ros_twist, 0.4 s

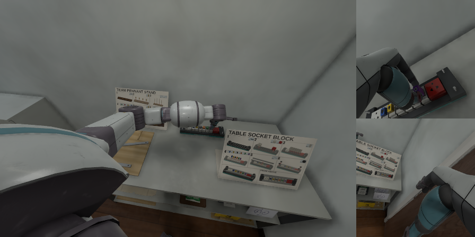R 151 -499 588, 0 0 -100, 100 0 0, 119, tips 21 -14 152, 30 130 154, 6 130 154. L 749 174 89, 1 1 -100, -88 -47 -1, 4, tips 21 -40 153, 24 -74 155, 9 -55 80. Base. Head 34 44. Camera 123 46 731, 59 40 -70, 56 -83 0

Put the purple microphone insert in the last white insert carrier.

right_twist: {linear: {x: 0.000, y: 0.000, z: 0.000}, angular: {x: 0.00, y: 0.00, z: 0.00}}
right_gripper: {position: 0.119}
right_thumb: {thumb_x: 0.000, thumb_y: 0.000, thumb_z: 0.000}
right_index: {index_x: 0.000, index_y: 0.000, index_z: 0.000}
right_middle: {middle_x: 0.000, middle_y: 0.000, middle_z: 0.000}
left_twist: {linear: {x: 0.002, y: 0.001, z: -0.036}, angular: {x: 0.01, y: -0.02, z: 0.01}}
left_gripper: {position: 0.000}
left_thumb: {thumb_x: 0.000, thumb_y: 0.000, thumb_z: 0.000}
left_index: {index_x: 0.000, index_y: 0.000, index_z: 0.000}
left_middle: {middle_x: 0.000, middle_y: 0.000, middle_z: 0.000}
cmd_vel: {linear: {x: 0.000, y: 0.000}, angular: {z: 0.000}}
head: {pan: 0.00, tilt: 0.00}
